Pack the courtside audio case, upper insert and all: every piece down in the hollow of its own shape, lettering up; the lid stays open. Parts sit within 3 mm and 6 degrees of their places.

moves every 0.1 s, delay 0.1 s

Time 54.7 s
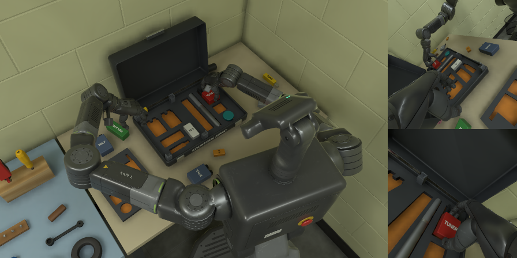C555 R514804508500600500442500581054t515511624i524581625m507581625r490543556l478541551e596762447 L439780448500600500406500465044t515483625i524424625m506424625r490460566l478460559e421717368

R501504499
R501504499
R502504499
hold
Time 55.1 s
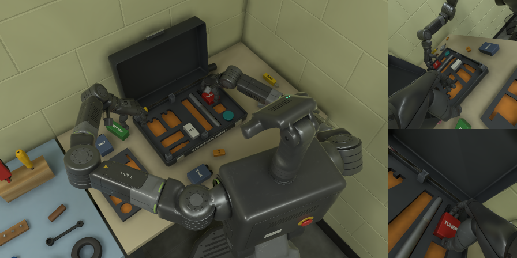C555 R514806508500600500442500581055t515511625i524580625m506580625r490543556l478541551e596763447 L439780448500600500406500465044t515483625i524424625m506424625r490460566l478460559e421717368

R502500500
R501499500
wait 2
R502500499t502516498i499492499m500492498
Rt501506500i500497500m500497500
Rt500499500i500501500m500501500
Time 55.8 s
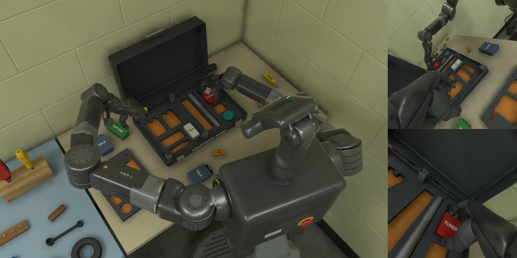C555 R514807508500600500442500581056t515510625i524581626m507581626r490543556l478541551e596763447 L439780448500600500406500465044t515483625i524424625m506424625r490460566l478460559e421717368

Rt500499500i500501500m500501500
R501499500t500498500i500502500m500502500
R501497500t500498500i500502500m500502500
R501491499t500496500i500505500m500505500r500499501l500499501
R501486499t500497500r500499502l501498503
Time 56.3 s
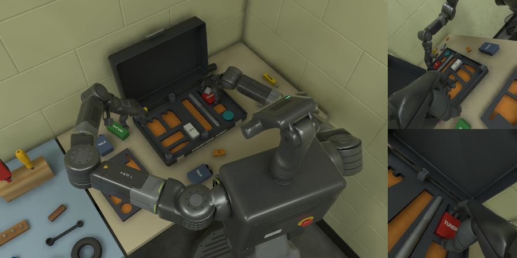C555 R514806508500600500442500581063t515507625i524584626m507584626r490543556l478541551e596763447 L439780448500600500406500465044t515483625i524424625m506424625r490460566l478460559e421717368

R501486499t500499500r500498506l501498505
R501490499t500501500i499501500r500499504
hold
R501497500r500498503l500500502
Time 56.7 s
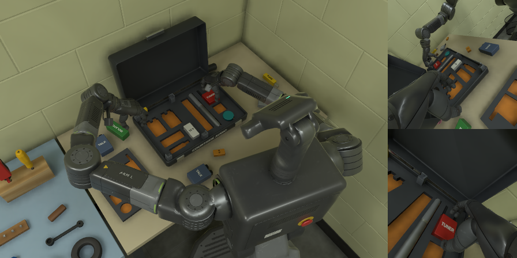C555 R514802508500600500442500581066t515506625i524587626m507587626r490541561l479539556e596762447 L439780448500600500406500465044t515483625i524424625m506424625r490460566l478460559e421717368

Rr500498503
Rr500499503l500500502
Rl501500502
R503498500500501500500t500504500i500495500m499494500r500501502l501500502
R506497501500503500500t500510500i500489500m499489500
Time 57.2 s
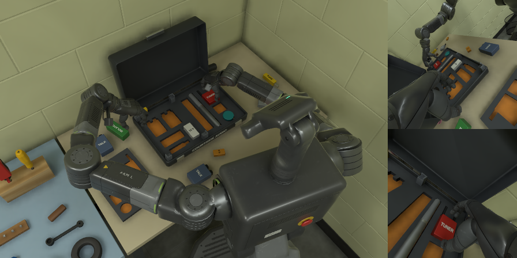C555 R514802508500600500442500581066t515506625i523587626m507587626r490539565l479539559e596762448 L439780448500600500406500465044t515483625i524424625m506424625r490460566l478460559e421717368

R516496505500509500500t500510500m500495500
R530496511500518500500t500503500i500495500m500495500
R545497518500527500500t500503500i500498500
R556498522500533500500i500498499m500497499
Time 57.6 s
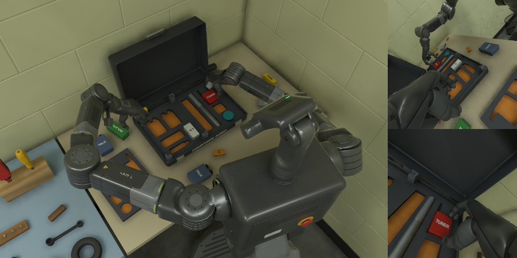C555 R522801511500600500458500591048t515515625i523577626m506578626r490540566l479539559e601763447 L439780448500600500406500465044t515483625i524424625m506424625r490460566l478460559e421717368

R562500524500537500500t500509498i500495499m500495498r500501498l500500498e519500499
R564499525500538500500t500501500i500499500m500499500r500500501l500500501
R564499525500539500500i500502501m500501501r500500501l500500501
R563499525500539500500m500502501
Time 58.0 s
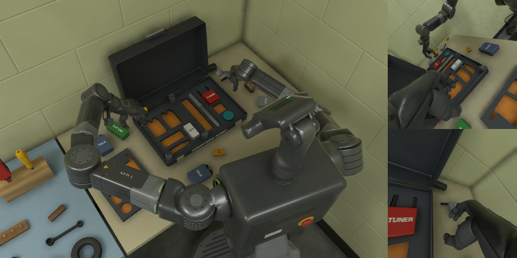C555 R544801520499600500502500600038t515520624i523574625m506574624r490540565l479539559e607763447 L439780448500600500406500465044t515483625i524424625m506424625r490460566l478460559e421717368

R563500525500539499500
R564500525500539499500
R558504523500535499500
R549509519500530500500
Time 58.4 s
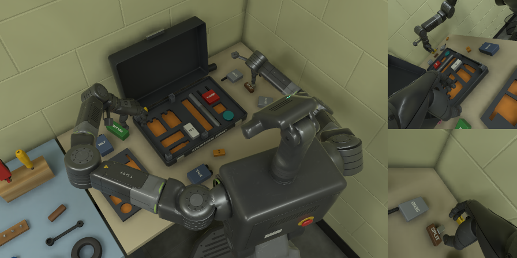C555 R573801532499600500560501580044t515517625i523576626m506576625r490540566l478539560e607759449 L439780448500600500406500465044t515483625i524424625m506424625r490460566l478460559e421717368

R536512513500522500500
R521512507500513499500
R508508503501505499500
R502503500
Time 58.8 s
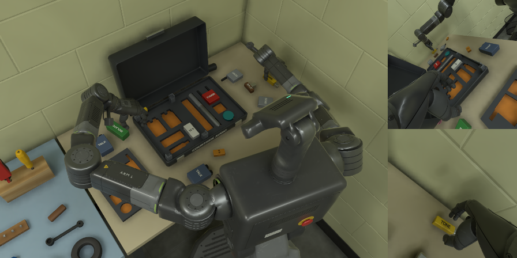C555 R586806537500600499579501561044t515517625i523576626m506576625r490540566l478539560e603756451 L439780449500600500406500465044t515483625i524424625m506424625r490460566l478460559e421717368

hold
R501499499500500500500
hold
hold
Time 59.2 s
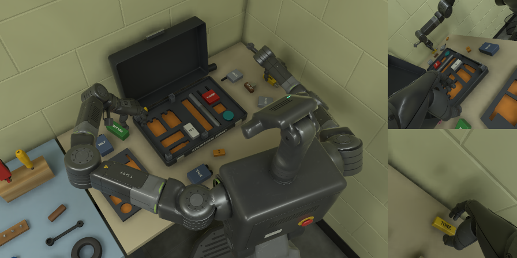C555 R586807538500600500580500561044t515517625i523576626m506576625r490540566l478539560e603756451 L439780448500600500406500465044t515483625i524424625m506424625r490460566l478460559e421717368

hold
hold
hold
R500498499
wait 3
R501504500500499500500t500506500i500494500m500495500
R501509500500498500500
R500510500500498500500t500506500i500494500m500495500
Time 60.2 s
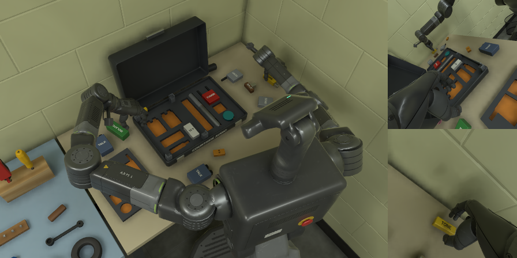C555 R586807538500600500579500561041t515518625i523575626m506575625r490540566l478539560e602756451 L439780448500600500406500465044t515483625i524424625m506424625r490460566l478460559e421717368

R500507500t500505500i500493500m500495500
R500504499t500505500i500494500m500495500
R501501499t500505500i500493500m500495500
Rt500505500i500493500m500495500
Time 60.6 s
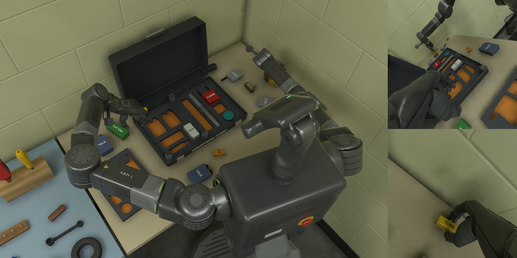C555 R586811538500600500578500562025t515526625i523565626m506567625r490540566l478539560e601757450 L439780448500600500406500465044t515483625i524424625m506424625r490460566l478460559e421717368

Rt500505500i500493500m500495500
Rt500500499i500498499m500495499
Rm500497500
Rt501511497i499493498m500497499r500500499l500500499
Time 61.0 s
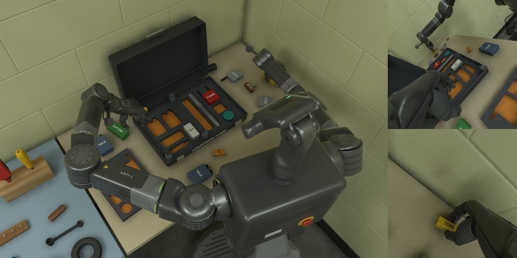C555 R586811538500600500578500562020t515527625i524561626m506562625r490540566l478539560e601757451 L439780448500600500406500465044t515483625i524424625m506424625r490460566l478460559e421717368

Rt501520495i499490498m500495498r500500497l501500497
Rt502525493i498487496m500492496
Rt502523493r500500497l501501497
Rm499490495r500500497l501500497
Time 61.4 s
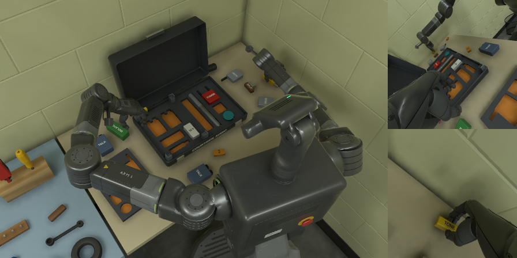C555 R585811538500600500578500562016t515530624i524560626m507562626r490540564l479539557e601757451 L439780448500600500406500465044t515483625i524424625m506424625r490460566l478460559e421717368

R500495498r500500497l501500498
R499487497500499500500m499491496r500500497l500500498e506496502
R493476492500496500500
R482467482500492500500t503522493r500501497l500500498
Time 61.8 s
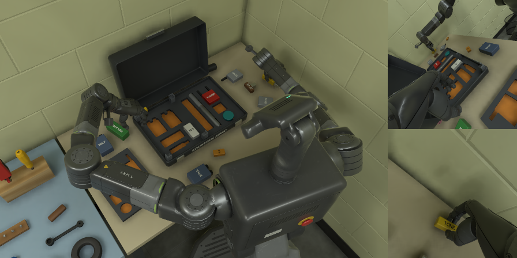C555 R585808537500600500577500563016t515530625i524560626m506562625r490540560l479540554e604757451 L439780449500600500406500465044t515483625i524424625m506424625r490460566l478460559e421717368

R468466470500487501500
R456470459500482500500r500501498l500501498
R449480453499478500500
R445490449499477500500e502514491
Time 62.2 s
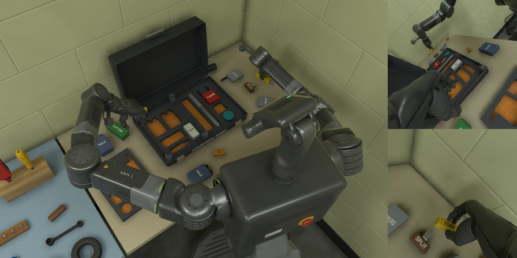C555 R570795524500600501563499578016t515530625i524560626m506562625r490541557l479540552e609762447 L439780448500600500406500465044t515483625i524424625m506424625r490460566l478460559e421717368

R446497450499477500500r499501499l500501499e497512492
R446499450499477500500e492512493
R445499450499477501500e486512493
R445499450500477501500t504522493r500502499e483510494
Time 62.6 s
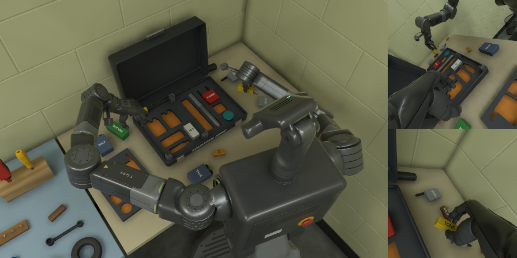C555 R548794504500600500534500594016t515530625i524560626m506562625r490542556l478541551e607767444 L439780448500600500406500465044t515483625i524424625m506424625r490460566l478460559e421717368

R445499450500477500500e480508494
R446499450500477500500e476507495
R446499451499477501500e473506495
R446499451499477501500e471504494
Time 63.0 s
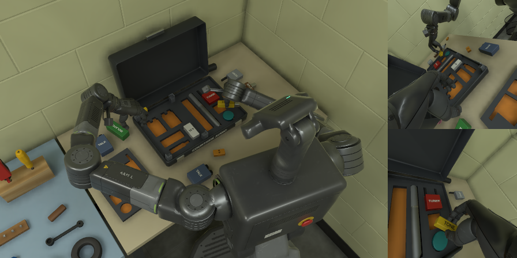C555 R525794483500600500502500600016t515529625i524560626m506562625r490543556l478541551e597770442 L439780448500600500406500465044t515483625i524424625m506424625r490460566l478460559e421717368

R447498451500478500500e469502494
R447498450500478500500e467500493
R447499451500477501500e465500492
R447499451499477501500e464498490
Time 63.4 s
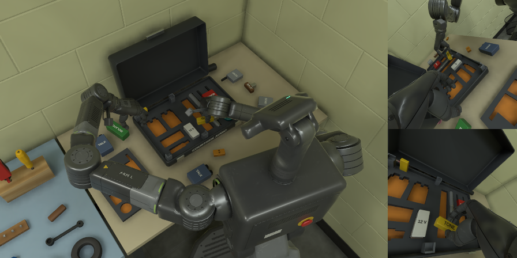C555 R503794463500600500470500596016t515529625i524560626m506562625r490543556l478541551e584771439 L439780448500600500406500465044t515483625i524424625m506424625r490460566l478460559e421717368

R451504455499479500500e467499489
R457509460500482501500e472494493
R470515471500487501500e483490501
R485514485500493501500e493488507
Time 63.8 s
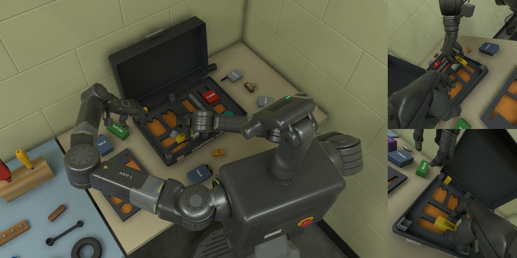C555 R483797445500600500445500583016t515529625i524560626m506562625r490543556l478541551e573768436 L439780448500600500406500465044t515483625i524424625m506424625r490460566l478460559e421717368

R496510495e498491506
R500504499e500496503
hold
hold
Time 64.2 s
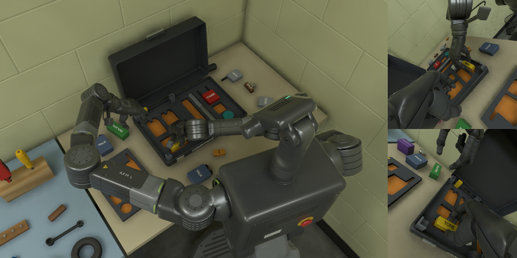C555 R480801443500600500442500581016t515529625i524560626m506562625r490543556l478541551e572766438 L439780449500600500406500465044t515483625i524424625m506424625r490460566l478460559e421717368

hold
hold
hold
R503499500
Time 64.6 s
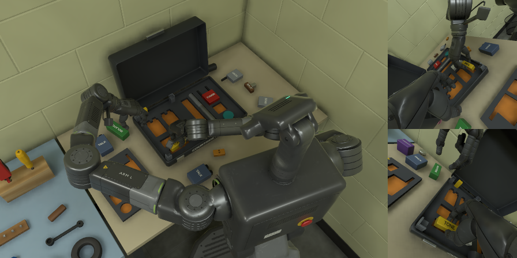C555 R480801443500600500442500581016t515529625i524560626m506562625r490543556l478541551e572766438 L439780448500600500406500465044t515483625i524424625m506424625r490460566l478460559e421717368

hold
hold
hold
R501503501500504500500e496496502
R501507502500508500500e494493503
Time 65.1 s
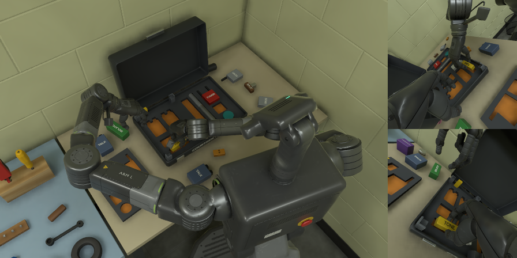C555 R480801443500600500442500582016t515529625i524560626m506562625r490543556l478541551e572766438 L439780448500600500406500465044t515483625i524424625m506424625r490460566l478460559e421717368

R501506501500507500500e495494502
hold
hold
hold
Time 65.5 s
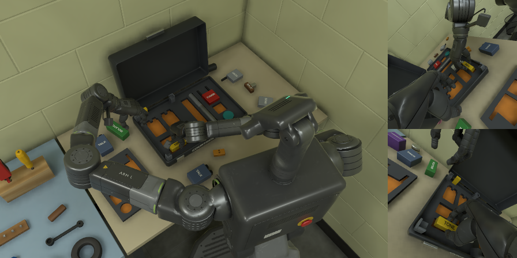C555 R480803443500600500448500586016t515529625i524560626m506562625r490543556l478541551e571764439 L439780448500600500406500465044t515483625i524424625m506424625r490460566l478460559e421717368

hold
R500500500
R499502499e498496501
R499503499e498494503
R500503499e498493504
R501504499e499495504
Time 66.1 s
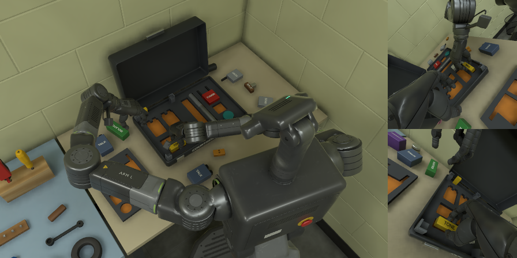C555 R480805443500600500448500586016t515529625i524560626m506562625r490543556l478541551e571763440 L439780448500600500406500465044t515483625i524424625m506424625r490460566l478460559e421717368

R501499499e499500499
R502498500
hold
R501499500
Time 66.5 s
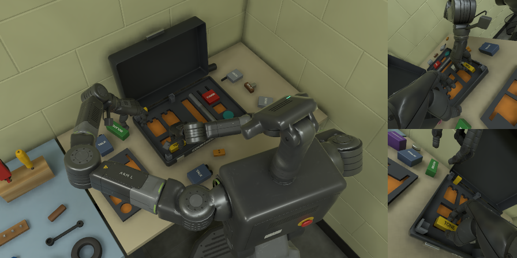C555 R480805443500600500448500586016t515529625i524560626m506562625r490543556l478541551e571763440 L439780448500600500406500465044t515483625i524424625m506424625r490460566l478460559e421717368

hold
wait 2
R502499499
R502500499
R503500499
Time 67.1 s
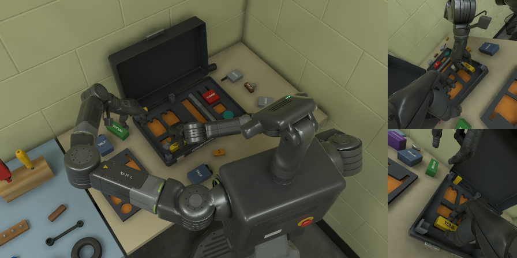C555 R480805443500600500448500586016t515529625i524560626m506562625r490543556l478541551e571763440 L439780448500600500406500465044t515483625i524424625m506424625r490460566l478460559e421717368

R503500499
hold
R501499499
R501500499
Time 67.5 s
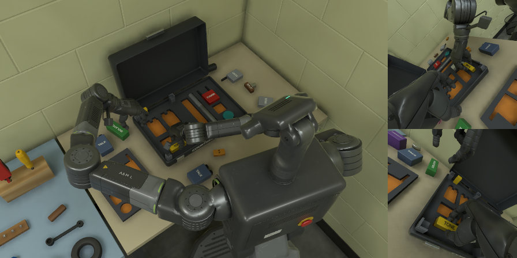C555 R480805443500600500448500586016t515529625i524560626m506562625r490543556l478541551e571763440 L439780448500600500406500465044t515483625i524424625m506424625r490460566l478460559e421717368

hold
R501500500
hold
hold
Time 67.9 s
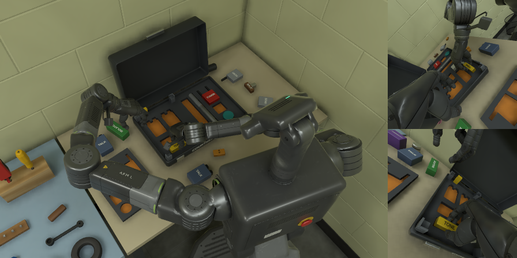C555 R480806443500600500448500586016t515529625i524560626m506562625r490543556l478541551e571763439 L439780448500600500406500465044t515483625i524424625m506424625r490460566l478460559e421717368

R501499500
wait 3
R501500499
R501503499
R501505499
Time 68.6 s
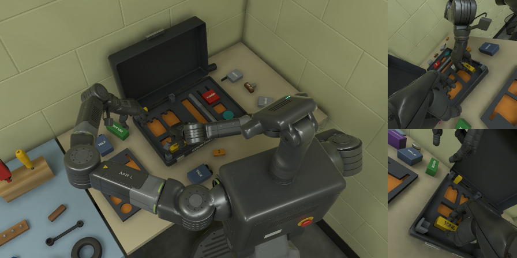C555 R480806443500600500448500586016t515529625i524560626m506562625r490543556l478541551e571763439 L439780448500600500406500465044t515483625i524424625m506424625r490460566l478460559e421717368

R501505500
R501505500
R502506499
hold
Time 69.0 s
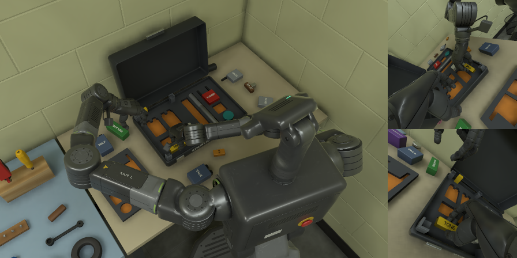C555 R480807443499600500448500586016t515529625i524560626m506562625r490543556l478541551e571764439 L439779448500600500406500465044t515483625i524424625m506424625r490460566l478460559e421717368

hold
R502507499t502514497i499492498m500495498
Rt500502500i500499500m500499500e500497503
R502507499t500499500i500501500m500501500
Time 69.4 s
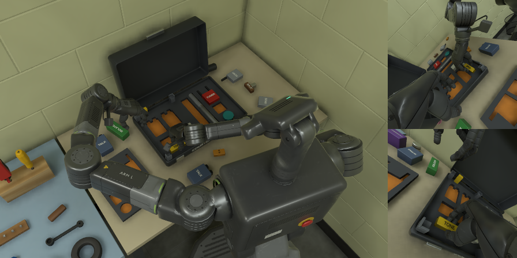C555 R479807443499600500448500586017t515529625i524560626m506562625r490543556l478541551e571763439 L439780448500600500406500465044t515483625i524424625m506424625r490460566l478460559e421717369

Rt500498500i500502500m500501500e499494504
R503506499t501498500i500503500m500502500
R503504499t501497500i500503500m500502500
R503500499t501494500i500509500m500506500r500498502l500499502
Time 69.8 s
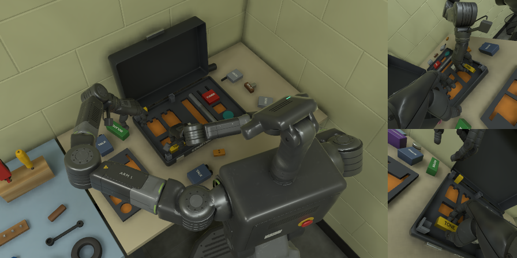C555 R479807443499600500448500586020t514528624i524562626m506564625r490543556l478541551e571761441 L439780448500600500406500465044t515483625i524424625m506424625r490460566l478460559e421717368

R503496500t501494500i500510500m500506500r500499504l500499503
R502493500t501495500i500509500m500506500r500498507l501497504
R501492500t500501500i500502500m500501500l501499505
R501494499i500498500m500498500r500500504
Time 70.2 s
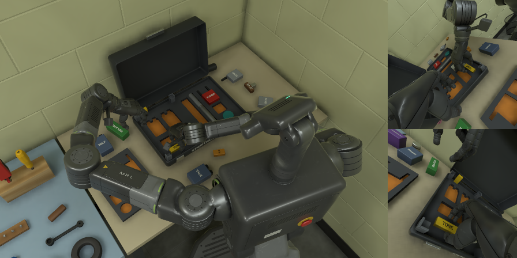C555 R480806443500600499448500586034t516522624i524572626m506571625r490541562l479539556e571761441 L439780449500600500406500465044t515483625i524424625m506424625r490460566l478460559e421717368

Ri500497500r500500502l500501503
Rt500502500r500500502l500500502
hold
hold
R502499499500497500500t499505500i500494500m500495500r500499501l501500501
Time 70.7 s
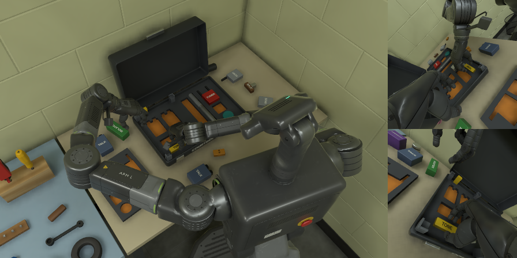C555 R480805443500600500448500586028t516525624i524569625m506568625r490541565l478539559e571760441 L439780448500600500406500465044t515483625i524424625m506424625r490460566l478460559e421717368

R503500499501493500500t499510500
R503500499501492500500t500505500i500494500m500495500
R503500499500495500500t500504500i500494500m500495500
Rt500501500i500499500m500499500
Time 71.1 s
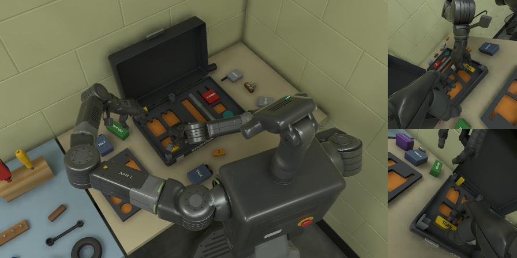C555 R480805443500600500441500581015t515532625i524562626m506563626r490540566l479539560e573760442 L439780448500600500406500465044t515483625i524424625m506424625r490460566l478460559e421717368

R501502499t500508498i499497499m500497499r500500499l500500499
R501505499m500498498r500500498l500500498
R502506499t501508498i499495499m500496499r500500497l500500497
R502507499
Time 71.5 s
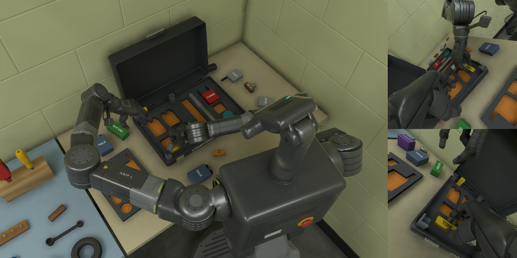C555 R480806443500600500441500581013t515534624i524562626m506562625r490540564l479539558e573760442 L439780448500600500406500465044t515483625i524424625m506424625r490460566l478460559e421717368

Rr500501498
R502508499
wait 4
Rr500500499l500501499
hold
hold
R503500500t501506498i500498499m500498499 Lt500505500i500494500m500494500
R507490502500501500500t501497500i500505500m500505500r500500502l500500501 Lt500511500i500489500m500489500
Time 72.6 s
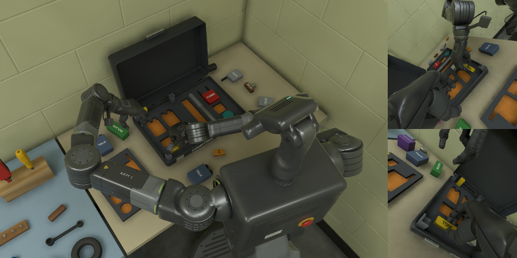C555 R480806443499600500441499581013t515533624i524561626m507561625r490541561l478540556e573760442 L439780448500600500406500465044t515483625i524424625m506424625r490460566l478460559e421717368

R517475508500504500500t500487500i500512500m500512500r500499504l500500502 L505499498500502500500t500516500i500485500m500485500
R529460514500507500500t500482501i500515500m500515501r500499504 L512498493500506500500i500489500m500488500
R545454522500510500500m500510500r500500502l500500502e529482520 L527498484500515500500
R556456528500512500500t500494500r500500501e539481521 L542498475500525501500i500498500
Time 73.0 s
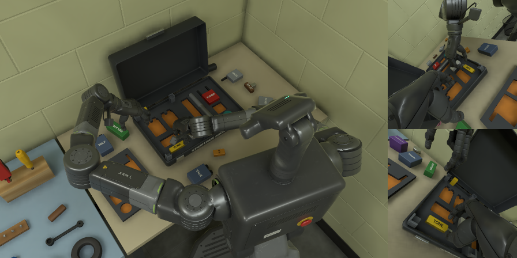C555 R488795447500600500446500584038t515521624i524574626m507574626r490540565l478540557e580756448 L441780447501600500405501470075t515498625i524408625m506408625r490460566l478460559e421717368

R562465533500514500500e546485517 L555499468500533501500
R563476533499514499500l501499501e548490511 L561500465500537500500
R564487534500515499500e551494506 L563504462499539500500
R563494533500515499500e553496502 L564510461499539500500
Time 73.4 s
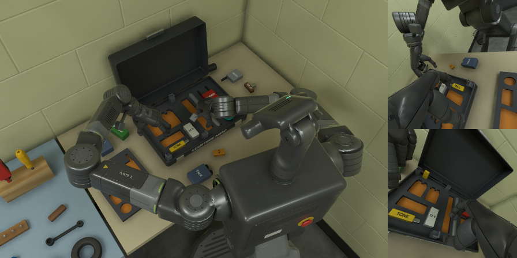C555 R513782461500600500464500593043t515518624i524576625m507576625r490540566l479540559e601751453 L464780434500600501402499518078t515500625i524407625m506406625r490460566l478460559e422716370

R563499533500515500500e553496497 L564523462499539500500
R563499533500514500500e553495494 L563535463499538499500
R563500533500514499500e552493491 L557542466500535499500
R564499533500515499500e550491489 L549544471500530500500
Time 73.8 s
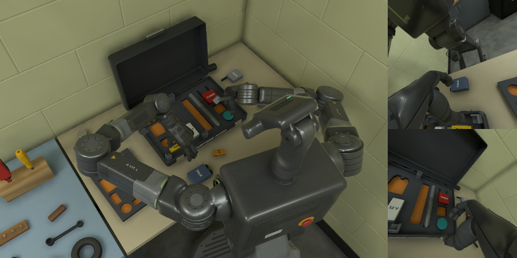C555 R539782475500600500484500599044t515517624i524576625m507576625r490540566l479539559e623749451 L490791419500600500425500567078t515500625i524407625m506406625r490460566l478460559e429722384

R563498532500515500500e547489486 L532535481500519500500
R563499532500514500500e544489484 L517525489500510499500
R561498532500514500500e538487484 L505512496
R560499532500514499500e536488483
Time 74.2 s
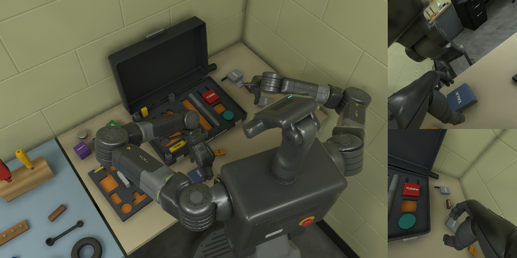C555 R565782489500600500504500600044t515517624i524576625m507576625r490540566l479539559e642745445 L502804412500600500444500583078t515500625i524407625m506406625r490460566l478460559e435728391

R562499533500515499500e532488483
R561499532500514499500e526488485
R554498528501513500500e521489487
R545499523501511500500
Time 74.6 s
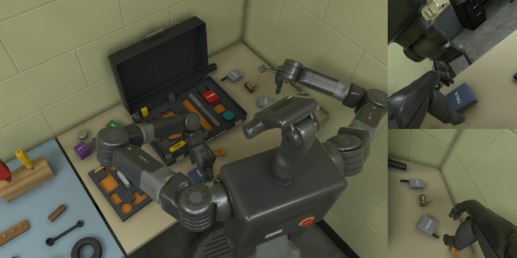C555 R587782501500600499522501597044t515517624i524576625m507576625r490540566l479539559e651741440 L502805412500600500444500583078t515500625i524407625m506406625r490460566l478460559e435728391

R528499514501507500500
R514498507
R504498501500501499500
hold
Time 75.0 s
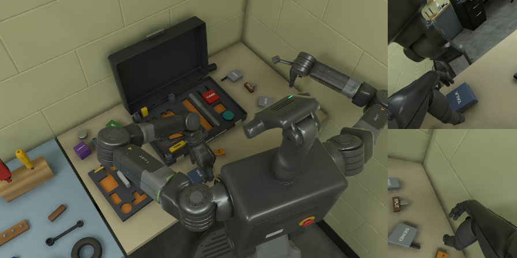C555 R601782509500600500533500594044t515517624i524576625m507576625r490540566l479539559e656738437 L502805412500600500444500583078t515500625i524407625m506406625r490460566l478460559e435728391

hold
hold
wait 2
R498498498 L499499498
R497498498
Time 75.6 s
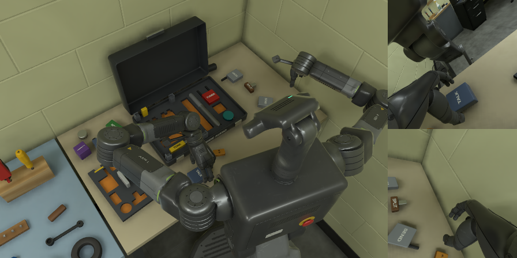C555 R601782508501600499533500594044t515517624i524576625m507576625r490540566l479539559e655739437 L502805412500600500444500583078t515500625i524407625m506406625r490460566l478460559e435728391

L498500498
hold
hold
hold
L499504499t500498500i500504500m500503500
